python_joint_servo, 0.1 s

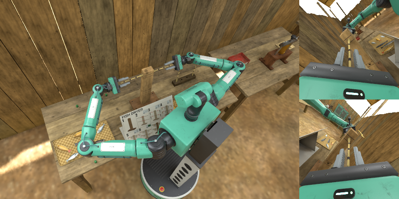R joints 41 89 -39 128 -2 36 -136, 457 -236 390, 27 96 0, 62 -17 77, 26. L joints 77 47 -70 100 -14 57 -127, 542 66 390, -28 -96 1, -62 18 -76, 26. Torso joints 582. Base. Camera -125 609 1481, 35 -42 -84, -69 -72 8
right.servo_j([0.718, 1.548, -0.677, 2.226, -0.043, 0.631, -2.377])
right.gripper.move(0.026)
left.servo_j([1.337, 0.828, -1.225, 1.740, -0.250, 0.998, -2.214])
left.gripper.move(0.026)
torso.move(0.582)
base.move(0.000, 0.000, 0.000)

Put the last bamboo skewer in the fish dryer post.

right.servo_j([0.716, 1.555, -0.677, 2.225, -0.034, 0.636, -2.387])
left.servo_j([1.336, 0.831, -1.223, 1.737, -0.249, 1.002, -2.215])
